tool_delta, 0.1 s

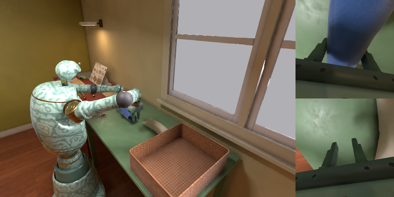R -94 672 1053, 1 100 -1, 79 0 61, 33. L -227 736 1288, 16 97 -17, 79 -2 61, 71. Base. Camera 819, 0 43 90, 100 0 0

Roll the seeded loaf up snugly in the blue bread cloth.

R500500500 L496506484500500500498 B500500500
